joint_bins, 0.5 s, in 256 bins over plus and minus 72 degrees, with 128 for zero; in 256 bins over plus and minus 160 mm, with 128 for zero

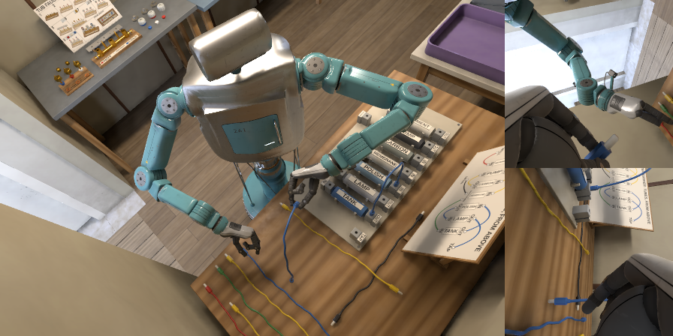R joints 43 39 -55 107 51 -38 -47, 519 -78 124, 65 10 -75, 1 99 15, 18, tips 15 24 124, 15 71 126, 7 44 74. L joints 72 63 -58 124 108 -43 -91, 449 111 340, 72 -45 -53, 53 85 0, 3, tips 16 -34 124, 16 -59 126, 7 -45 62. Torso joints 356. Base. Camera 756 113 1147, -48 -13 -87, 9 98 -20

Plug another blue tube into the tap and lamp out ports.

121 119 128 118 119 135 134 48 128 128 128 128 128 128 128 128 128 125 123 122 123 124 133 123 0 128 128 128 128 128 128 128 128 128 129 128 128 128
